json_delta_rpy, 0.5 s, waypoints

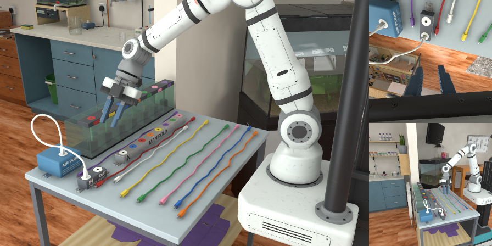R 626 222 213, 14 49 -86, -95 -18 -26, 26. Camera -60 984 671, 44 -79 -42, -87 -50 2

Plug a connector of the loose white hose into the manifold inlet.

{"arm": {"position": {"x": -13.4, "y": -32.3, "z": -166.8}, "rotation": {"roll": 20.2, "pitch": 18.0, "yaw": -3.8}}}
